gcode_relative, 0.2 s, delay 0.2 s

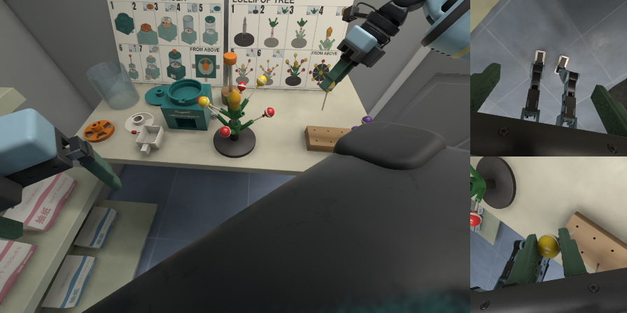R 398 -471 173, 14 41 -90, 7 -91 -40, 25. L 363 104 221, 0 0 -100, 0 -100 0, 110. Base. Camera 169 -39 455, 48 -31 -82, -54 -84 0

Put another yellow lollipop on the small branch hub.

T1 G91 G1 X33.1 Y24.6 Z15.9 A-1.9 B4.0 C-4.6 S19.9
